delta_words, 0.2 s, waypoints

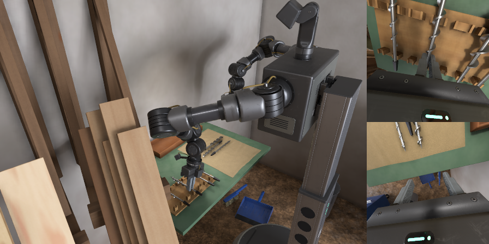R 252 852 1498, -14 98 -15, -74 0 67, 70. L -11 929 977, -16 97 -18, 65 24 72, 7. Base. Camera 963, -2 51 86, 100 5 0

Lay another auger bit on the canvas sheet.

R left 1 up 1 tipaway 0 L right 21 up 48 away 30 cw 9 tipright 2 close 7 B500500501
